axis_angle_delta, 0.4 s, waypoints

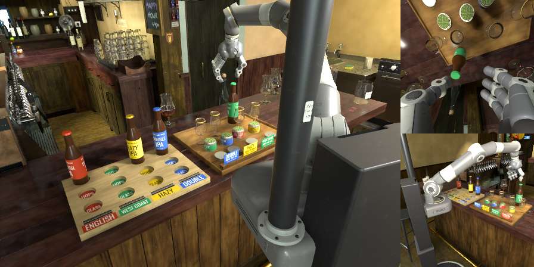R 816 -97 283, 26 -3 -97, 12 99 0, 69, tips 0 -47 176, 30 44 178, 0 45 178, -30 44 178. Base. Camera -376 403 622, 85 -25 -46, -29 -95 -4

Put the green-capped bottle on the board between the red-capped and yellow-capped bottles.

position: 1.8 -3.6 -0.8; rotation: -0.12 -0.22 -0.97 3.2; gripper: 6.8; thumb: 0.0 0.0 0.0; index: 0.0 0.0 0.0; middle: 0.0 0.0 0.0; ring: 0.0 0.0 0.0
base: 0.0 0.0 0.0
